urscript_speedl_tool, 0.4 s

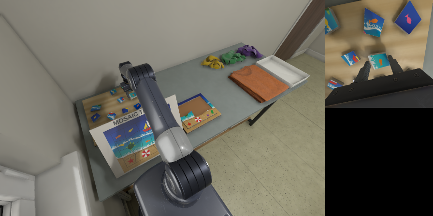R -212 745 688, 0 100 0, 80 0 60, 54. Base. Head -29 53. Camera 1590, 0 80 60, 100 0 0

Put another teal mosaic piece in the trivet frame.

speedl(in_tool([-0.015, 0.018, -0.020, 0.00, -0.01, -0.07]), a=5)
rq_move(144)
set_base([0.000, 0.000, 0.000])
set_head([0.00, 0.00])
